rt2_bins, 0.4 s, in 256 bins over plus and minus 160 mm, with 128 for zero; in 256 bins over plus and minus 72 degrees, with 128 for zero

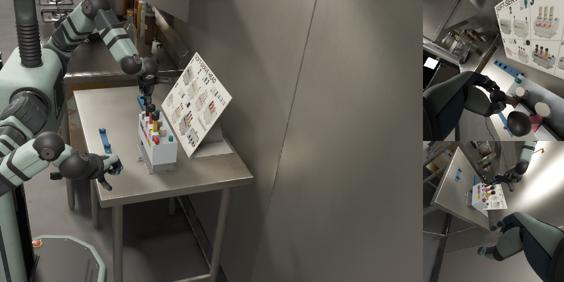R 341 -383 1118, 34 16 -93, 30 91 27, 28, tips 13 11 104, 13 67 106, 5 37 62, -8 34 55. L 420 133 1084, 1 1 -100, 12 -99 0, 24, tips 13 -21 104, 20 -57 105, 5 -58 105, -9 -34 55. Base. Camera 450 -1409 1954, 12 82 -56, 99 -8 10

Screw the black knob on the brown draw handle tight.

0 128 128 128 128 128 128 164 128 128 128 128 128 128 128 128 128 128 128 128 129 128 128 128 128 106 238 130 114 120 127 136 125 128 136 124 128 128 127 128 128 128
